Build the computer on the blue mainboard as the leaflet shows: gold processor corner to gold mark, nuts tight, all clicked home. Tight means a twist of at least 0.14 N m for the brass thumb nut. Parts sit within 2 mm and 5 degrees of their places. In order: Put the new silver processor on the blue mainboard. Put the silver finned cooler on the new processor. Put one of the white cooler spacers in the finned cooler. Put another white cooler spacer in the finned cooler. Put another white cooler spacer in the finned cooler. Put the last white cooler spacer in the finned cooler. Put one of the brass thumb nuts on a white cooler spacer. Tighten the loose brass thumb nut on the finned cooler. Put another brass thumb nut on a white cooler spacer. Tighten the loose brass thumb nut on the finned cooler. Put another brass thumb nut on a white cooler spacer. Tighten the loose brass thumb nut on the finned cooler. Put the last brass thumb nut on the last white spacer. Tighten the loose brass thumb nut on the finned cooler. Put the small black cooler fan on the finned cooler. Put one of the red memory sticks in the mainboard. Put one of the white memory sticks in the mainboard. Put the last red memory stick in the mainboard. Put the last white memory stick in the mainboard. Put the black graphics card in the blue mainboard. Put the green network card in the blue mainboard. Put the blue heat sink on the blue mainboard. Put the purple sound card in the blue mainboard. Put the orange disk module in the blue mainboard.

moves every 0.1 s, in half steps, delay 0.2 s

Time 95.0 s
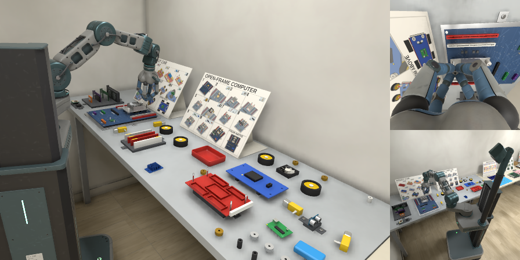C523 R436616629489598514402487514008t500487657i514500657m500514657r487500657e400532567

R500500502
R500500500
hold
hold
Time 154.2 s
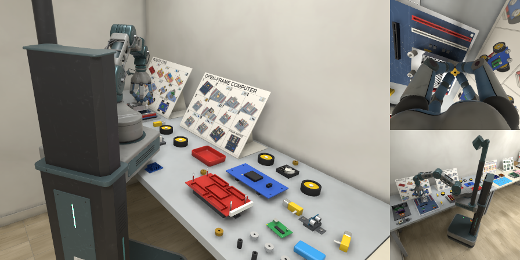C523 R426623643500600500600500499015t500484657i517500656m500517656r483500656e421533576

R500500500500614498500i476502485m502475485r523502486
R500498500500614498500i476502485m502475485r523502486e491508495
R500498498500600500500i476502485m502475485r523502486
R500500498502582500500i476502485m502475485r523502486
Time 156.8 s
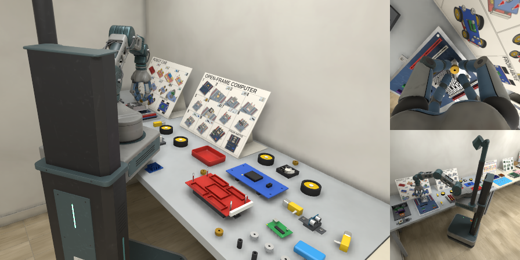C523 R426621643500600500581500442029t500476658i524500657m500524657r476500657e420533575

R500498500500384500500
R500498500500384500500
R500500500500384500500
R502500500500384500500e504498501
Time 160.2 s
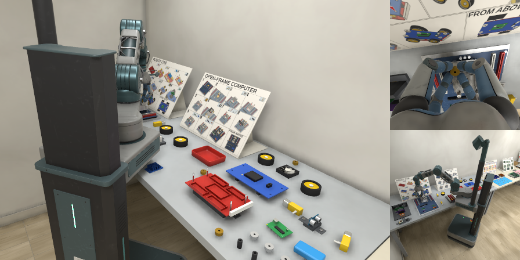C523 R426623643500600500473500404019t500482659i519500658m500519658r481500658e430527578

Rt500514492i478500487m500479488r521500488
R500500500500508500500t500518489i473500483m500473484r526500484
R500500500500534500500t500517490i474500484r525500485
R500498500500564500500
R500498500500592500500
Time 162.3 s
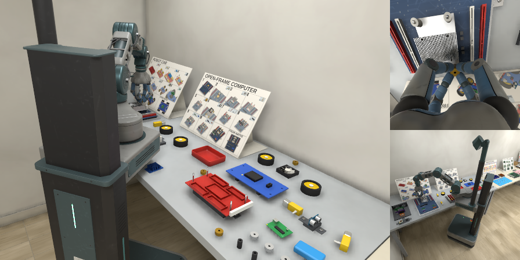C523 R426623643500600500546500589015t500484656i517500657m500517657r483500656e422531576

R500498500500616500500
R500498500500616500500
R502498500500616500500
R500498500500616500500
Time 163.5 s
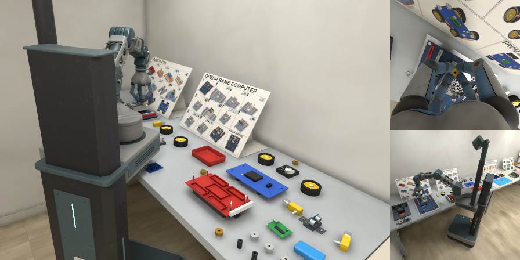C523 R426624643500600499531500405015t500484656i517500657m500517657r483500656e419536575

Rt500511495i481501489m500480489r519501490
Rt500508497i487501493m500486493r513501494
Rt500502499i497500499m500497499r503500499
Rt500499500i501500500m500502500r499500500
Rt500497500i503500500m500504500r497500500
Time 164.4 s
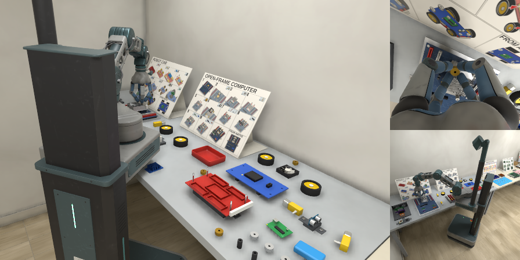C523 R426623643500600499530499405023t500479657i521500657m500521657r479500657e419536575

R502498500
R502492500
R500486500500492500500t500499501m500501501r499500501
R500488500502466500500t500498501i501500501r498500501
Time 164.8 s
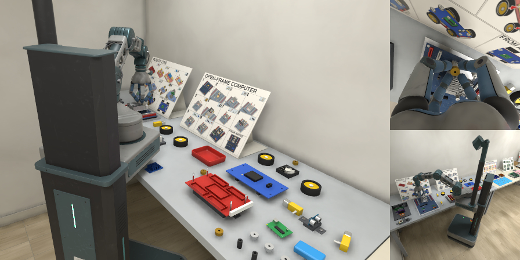C523 R426623643500600499530499405026t500478656i523500657m500523657r478500656e419535575

R500494500500436500500m500501500
R500498500500410500500m500501500
R500500500500392500500e502494502
R500500500500386500500
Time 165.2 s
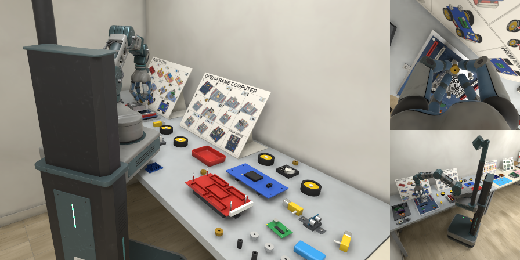C523 R426621643500600500560499420028t500476657i524500657m500524657r477500657e419534575

R500500500498384500500
R502500500498384502500
R500498500500384502500e504496499
R500498500500384500500
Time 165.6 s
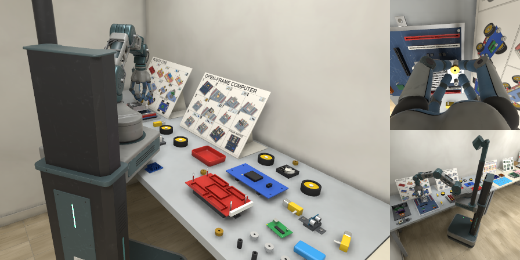C523 R426621643500600499600500503029t500476657i524500658m500524657r476500657e421532575

R500500500500384500500
R502502500500384500500
R500500500500386500500
R498498500500386500500
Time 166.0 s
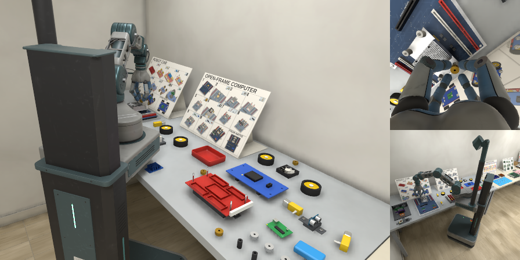C523 R426621643500600500570500571029t500476657i524500658m500524657r476500657e421531575

R500500500498384500500
R502500500500384500500
R500500500500384500500e504496499
R500498498500384500500
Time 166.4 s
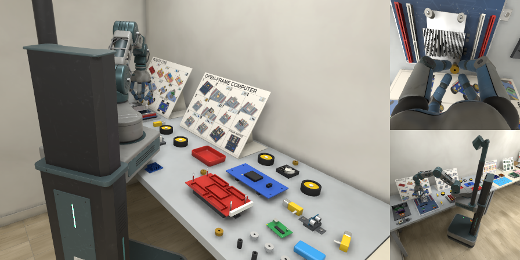C523 R426621643500600500481500598029t500476657i524500658m500524657r476500657e424529576

R500500500498384500500
R502500500500386500500
R500500500500386500500
R498498500500384500500
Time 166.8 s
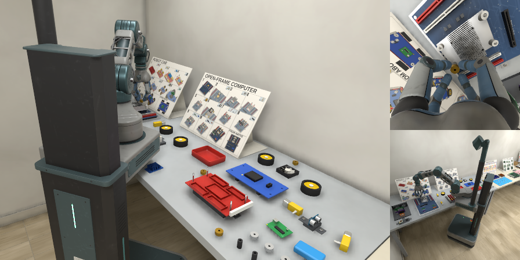C523 R426621643500600500419500558029t500476657i524500658m500524657r476500657e425528576

R500500500500384500500
R502500500500384500500e504498501
R500500500500384500500
R498500500500384500500
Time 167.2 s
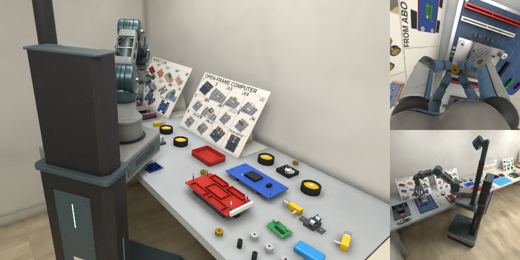C523 R426621643500600500403500476029t500476657i524500658m500524657r476500657e427527577

R502502500500390500500
R502506500500408500500
R498512498500432500500
R498512498500464500500
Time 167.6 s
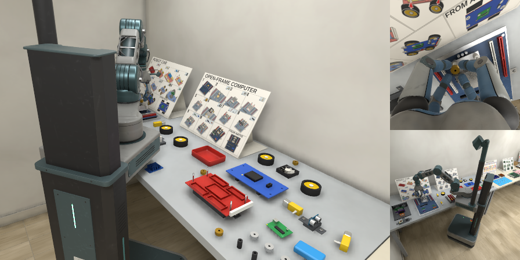C523 R426622643500600500458500409029t500476657i524500658m500524657r476500657e430527577

R502506500
hold
hold
Rt500505500i495500500m500496500r504500500
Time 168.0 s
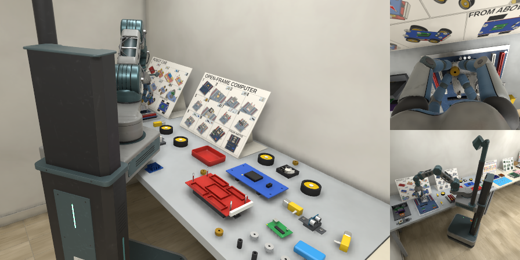C523 R426623643500600500473500404029t500476657i524500658m500524657r476500657e430527578

hold
Ri495500500m500495500
Rt500505500i494500500m500495500r504500500
Rt500501500i494500500m500495500r504500500
Rt500499500i499500500m500501500r501500501
Rt500505497i491500495m500492496r507500496
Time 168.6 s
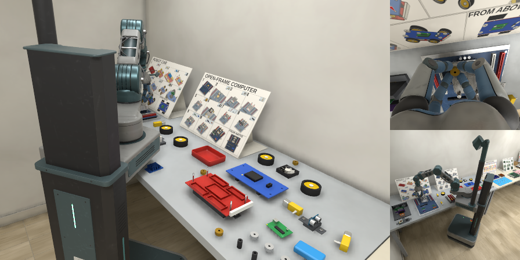C523 R426623643500600500473500404019t500481658i519500659m500519658r480500658e430527578

Rt500513493i481500489m500482490r517500490
Rt500519490i473500483m500473484r526500484
Rt500517491
R500498500500508500500
R498498500500534500500
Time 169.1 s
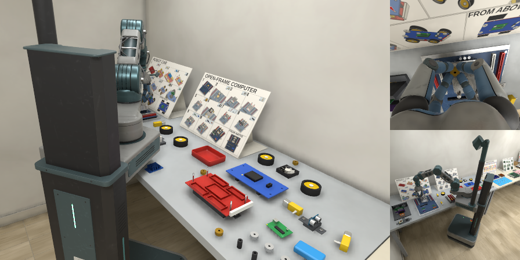C523 R426624643500600500473500404016t500483656i517500657m500518657r482500657e430527578

R498498500500564500500
R498498500500590500500
R500498500500608500500
R500498500502616500500e483502496
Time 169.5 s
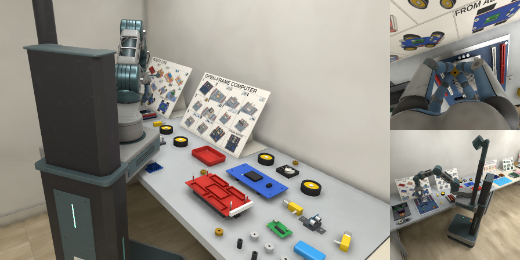C523 R426624643500600499443500418016t500483656i517500657m500518657r482500656e429528578

R500498500502616500500
R498498500500616500500
R500498502500616500500
R500498502500616500500
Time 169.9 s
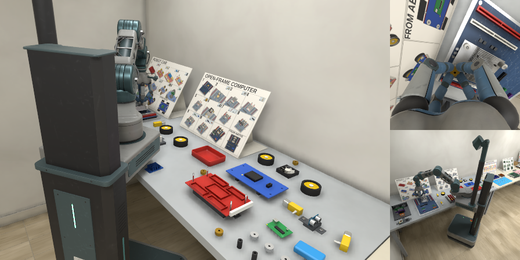C523 R426624643500600500402500478015t500483656i517500657m500517657r482500656e427528577

R500498500500616500500
R500498502500616500500
R500498502500616500500
R500498500500616500500e488510498
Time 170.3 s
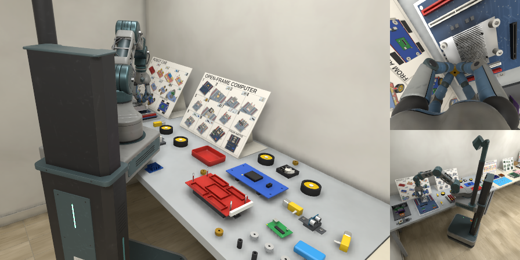C523 R426624643500600500420500560015t500483656i516500657m500517657r483500656e425529577

R500498500500616500500
R500498500500616500500
R502498500500616500500
R502498500500616500500
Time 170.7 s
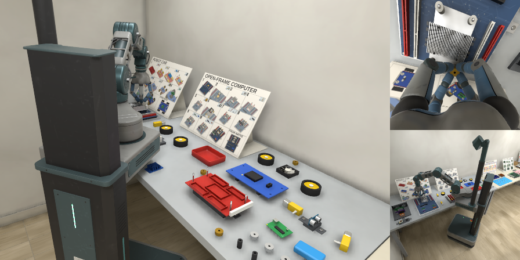C523 R426624643500600500505500600015t500483656i516500657m500517657r482500656e423531576

R500498500500616500500
R500498500500616500500
R500498500500616500500
R500498500500614500500e491510495
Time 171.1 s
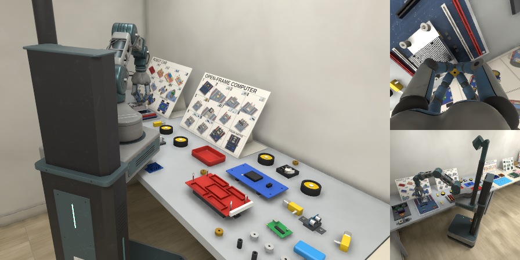C523 R426624643500600500579500561015t500483656i516500657m500517657r482500656e422532576

R500498498500614500500
R500498498500616500500
R500498498500616500500
R500498498500616498500
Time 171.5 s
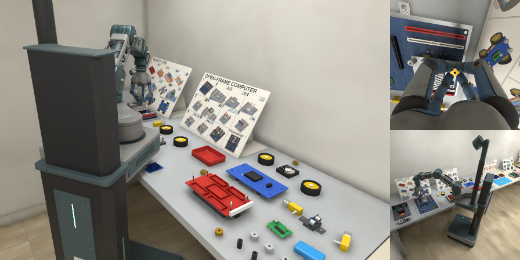C523 R426624643500600500598500480015t500483656i516500657m500517657r483500656e420534575

R500498500500610498500
R500498500500592500500e493512497
R500498500500568500500
R500498498500536500500
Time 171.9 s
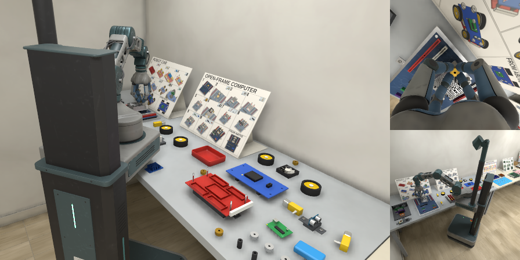C523 R426624643500600499551499414015t500483656i516500657m500517657r482500656e419535575

hold
Rt500512494i480500488m499479488r520500488
R500498500500500500500t500510495i482500490m499482490r518500490
Rt500512494i479500488m499479488r520500488
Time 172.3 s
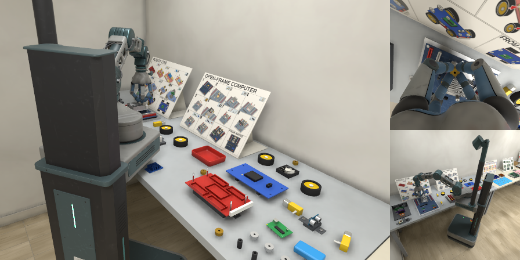C523 R426624643500600499530500405015t500483656i516500657m500517657r483500656e419536575

Rt500510496i483500491m499482490r517500491
hold
Rm499482490
Rt500510495m499482490
R498496500
hold
Ri482500490r518500490
Rt500512494i479500488m499479488r520500488
hold
Rt500505497i490500495m500490495r509500495
Rt500499500i501500500m500501500r499500500
Rt500497500i503500500m500503500r497500500
Rt500495500i504500500m500504500r496500500
Ri504500500m500504500r496500500
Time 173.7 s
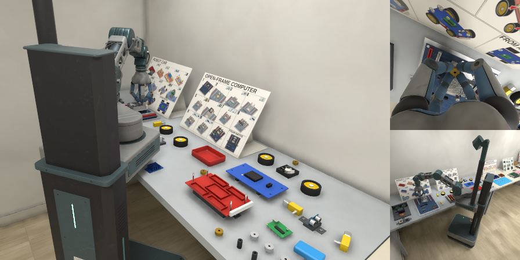C523 R426623643500600499530500405018t500482657i518500658m500519657r481500657e419536575

Rm500503500r498500500
Rt500498500i503500500r499500500
Rr499500501
R502496498m500501500r498500501
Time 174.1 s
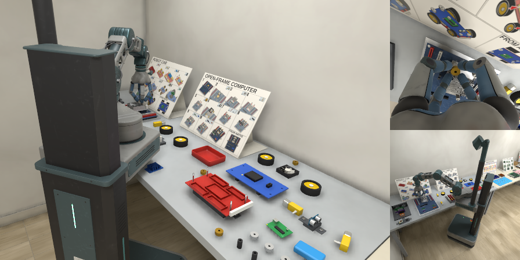C523 R426623643500600500530500405027t500477657i523500658m500523657r478500657e419536575

R502490498t500499501
R500488500500480500500
R500492500500450500500
R500496500500420500500
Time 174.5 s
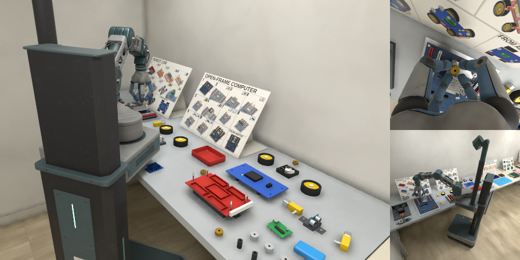C523 R426622643500600500532500405029t500476657i524500657m500524657r476500657e419535575

R500498500500400500500
R502500500500388500500
R500500500500384500500
R500500500500384500500e502496502
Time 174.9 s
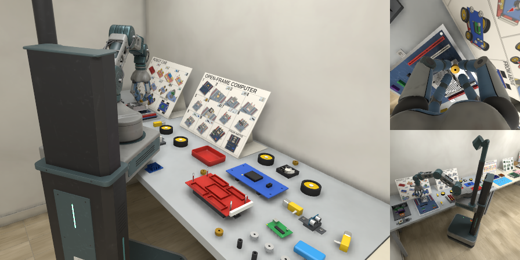C523 R426621643500600500581500442029t500476658i524500658m500524657r476500657e420533575

R500498500500384502500
R500500500500384502500
R502500500500386500500
R500500500500384500500
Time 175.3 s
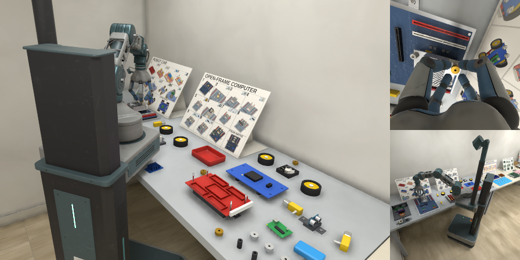C523 R426621643500600500597500525029t500476658i524500658m500524657r476500657e421532575

R500498500500384500500
R502498500500384500500
R500500500498384500500e502500502
R500500500500384500500
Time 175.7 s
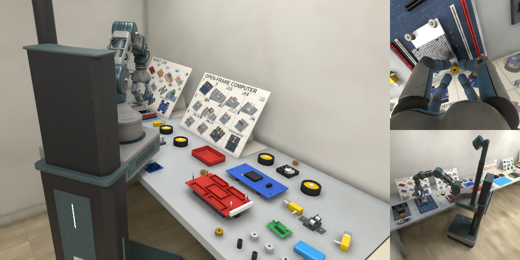C523 R426621643500600500544500590029t500476658i524500658m500524657r476500657e422530575

R500500500500386500500
R502500500500386500500
R500500500500384500500
R498500500500384500500
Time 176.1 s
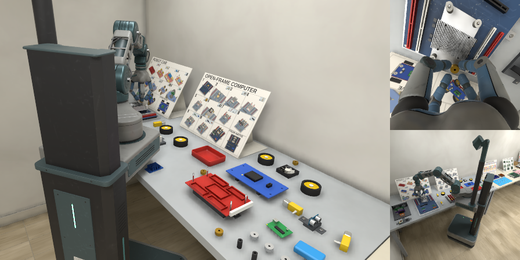C523 R426621643500600500461500592029t500476658i524500658m500524657r476500657e424529576

R500500500500384500500
R502500500500384500500
R500498500500384500500
R500498500500386500500e502500500
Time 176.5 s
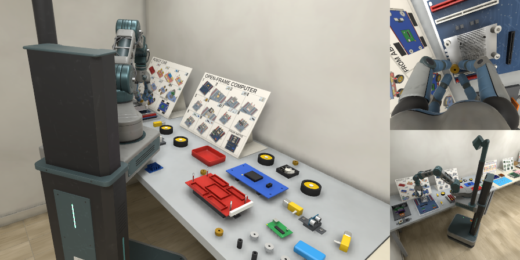C523 R426621643500600500402500519029t500476658i524500658m500524657r476500657e427527577

R500500500500386500500
R500500498500384500500
R502500500500384500500
R502504500500398500500
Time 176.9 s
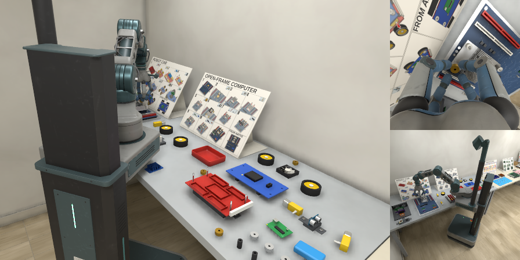C523 R426621643500600499422500438029t500476658i524500658m500524657r476500657e428527577

R498512500500418500500
R500512500500448500500
R500508500
hold
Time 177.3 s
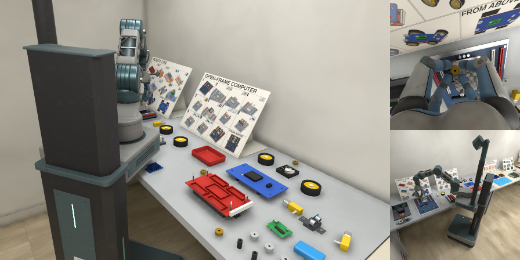C523 R426623643500600499472499404029t500476658i524500658m500524657r476500657e430527578

hold
R500500500
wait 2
Rm500501501
hold
R500502500
hold
Rm500502500
hold
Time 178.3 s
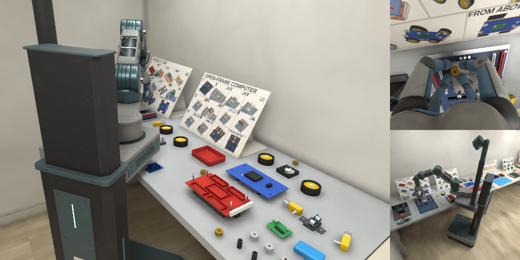C523 R426623643500600499473500404029t500476658i524500658m500523657r476500657e430528578

hold
Rt500505500i495500500m500497501r505500500
hold
Rt500506500i495500500m500496501r505500500
Rt500506500i495500500m500495500r505500500
Rt500503500i499500500m500494500r505500500
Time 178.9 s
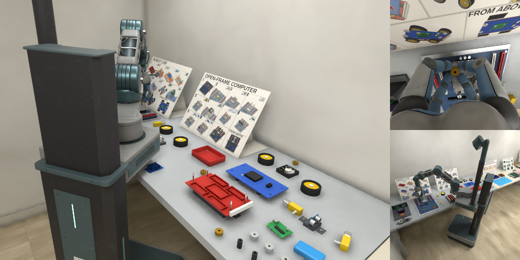C523 R426624643500600499473500404022t500480658i520500658m500521658r480500657e430528578

Rt500502499i498500499m500497499r502500499
Rt500509495i487500494m500487494r512500494
Rt500515492i478500488m500480488r520500488
R502500500500508500500t500514493i479500489
R500500500500534500500r518500490
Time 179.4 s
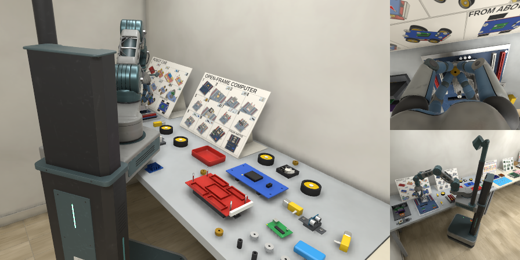C523 R426624643500600499473500404017t500482658i519500658m500519658r482500657e430528578

R500498498500564500500
R500498498500590500500t500514492i479500488m500479488r519500489
R500498498500608500500t500516491i476500486m500477486r522500487
R500498498500614500500t500518490i474500484m500474484r525500485
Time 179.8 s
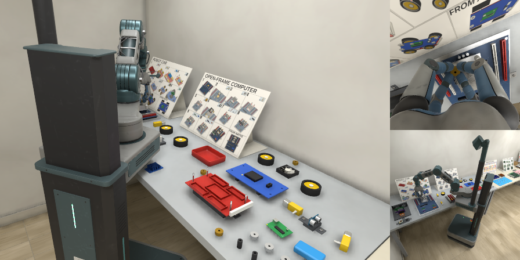C523 R426624643500600499443500418016t500483657i518500657m500518657r483500657e429528578

R500498498500616500500i474500484
R500498498500616500500e483504496
R500498500500616500500
R498498500500616498500
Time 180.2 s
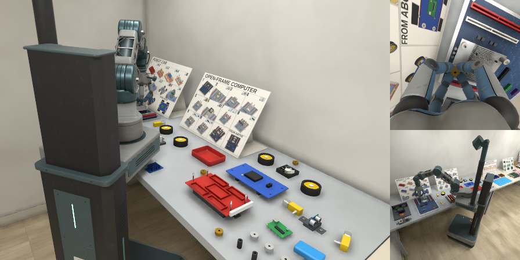C523 R426624643500600500401500489015t500484657i517500657m500518657r483500657e428528578

R498498500500616498500
R498498500500616500500
R500498500500614500500
R500498500500614500500
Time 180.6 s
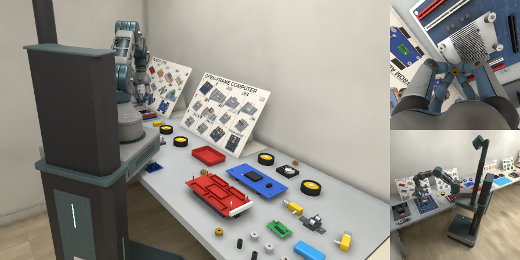C523 R426624643500600500435500576015t500483657i517500657m500517657r483500657e425529577

R500498500500616500500
R498498500502616500500
R500498500502616500500e489508496
R500498502500616500500
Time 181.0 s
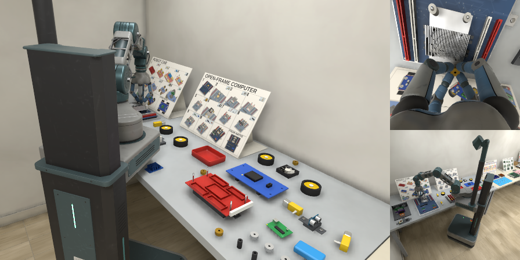C523 R426624643500600500516500599015t500484657i517500657m500517657r483500657e423530577

R500498502500616500500
R500498500500616500500
R500498500502616500500
R500498500500616500500
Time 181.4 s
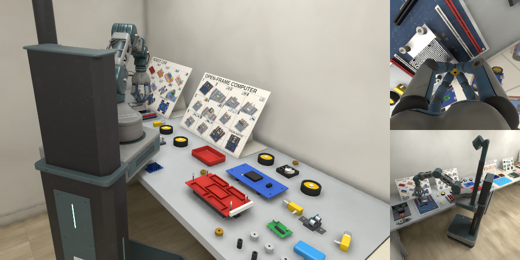C523 R426624643500600499585500552015t500484657i517500657m500517657r483500657e421532576

R500498500500616500500e491512497
R500498500500616500500
R500498500502616500500
R500498500500616500500
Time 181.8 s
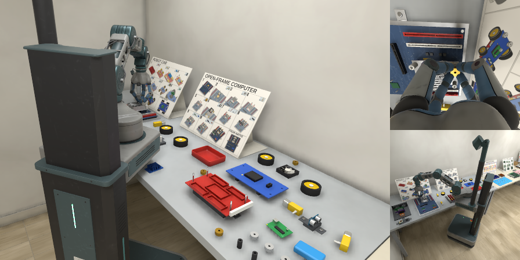C523 R426624643500600499595500469015t500484657i517500657m500517657r483500657e420534576

R500498500500610498500
R500498500500592498500
R500498500502568500500
R500498500500536500500
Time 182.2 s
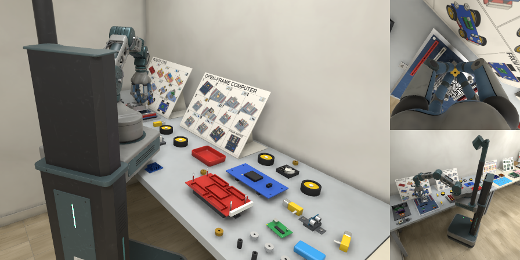C523 R426624643500600499545499410015t500484657i517500657m500517657r483500657e419535575

hold
hold
hold
Rt500516491i475499485r525499484
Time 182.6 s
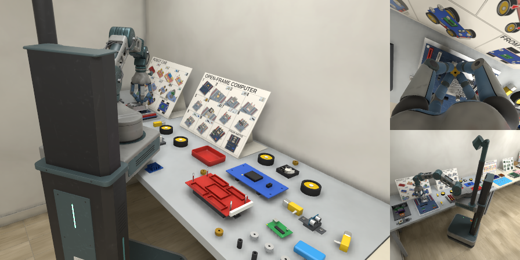C523 R426624643500600499530499405015t500484657i517500657m500517657r483500657e419535575

hold
R500496498
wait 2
Rt500511495i483500491m500483491r517500491
Rt500503499i496500498m500496498r504500498
Rt500498500i502500500m500502500r498500500
Rt500497500i503500500m500504500r496500500
Rt500495500i505500500m500505500r495500500
Rt500494500i505500500m500505500r494500500
R502500500r496500500
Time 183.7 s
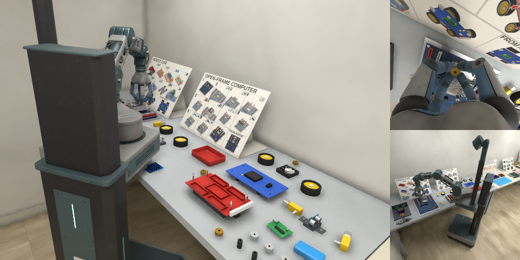C523 R426623643500600499530499405021t500481657i520500657m500520657r481500657e419535575

Ri502500500r496500501
R500498500
R500492500r496500501
R500488500500492500500
